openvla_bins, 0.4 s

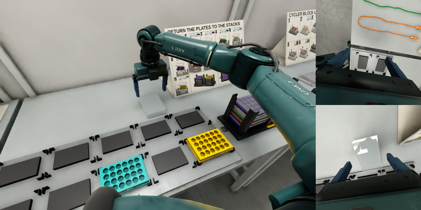R -27 -59 604, 0 73 68, 94 -24 26, 104. L -495 184 213, -1 74 67, -31 -63 71, 104. Base. Head -18 43. Camera 443, 0 -73 -68

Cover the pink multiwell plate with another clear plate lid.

130 154 145 128 125 125 240 128 128 128 128 128 128 241 128 128 128 128 128
